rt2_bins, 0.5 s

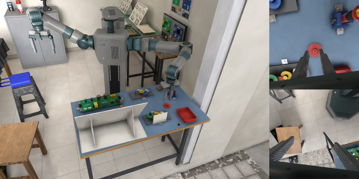R 405 -445 343, 0 0 -100, 0 100 0, 128. L 546 492 63, -1 -1 -100, -40 92 0, 32. Base. Camera 1703 266 1013, -80 -2 -60, -5 100 3

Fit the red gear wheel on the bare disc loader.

0 128 128 128 128 128 128 0 129 129 119 128 128 128 191 128 128 128
